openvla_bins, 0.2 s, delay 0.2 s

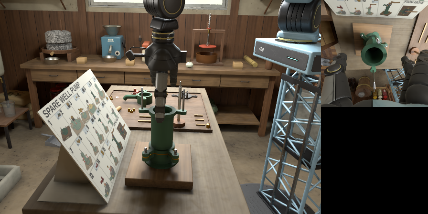R 5 -18 791, -1 90 44, 7 -43 90, 152, tips 0 -92 176, 30 122 159, 0 90 178, -30 123 159. Base. Camera 1392, 2 -93 -37

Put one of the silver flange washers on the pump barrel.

128 110 121 128 128 128 248 128 133 128 128 127 128 128 122 128 128 128 128 128 128 128
